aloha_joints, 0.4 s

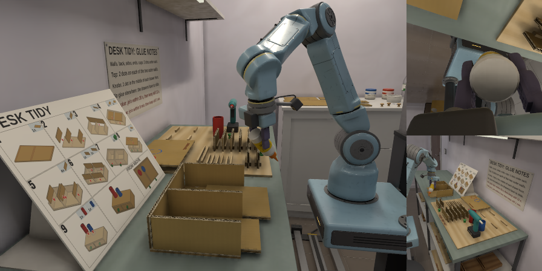R joints 1 20 55 106 -44 89 -2, 361 258 990, -10 -17 -98, 60 -80 8, 37. Torso joints 405. Base. Camera 381 976 1205, 18 -95 -26, -98 -18 -3
[0.020, 0.351, 0.967, 1.848, -0.774, 1.554, -0.028, 0.51, 0.405, 0.000, 0.000, 0.000]

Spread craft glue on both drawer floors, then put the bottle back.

[-0.196, 0.448, 0.919, 1.697, -0.773, 1.477, 0.277, 0.46, 0.405, 0.000, 0.000, 0.000]
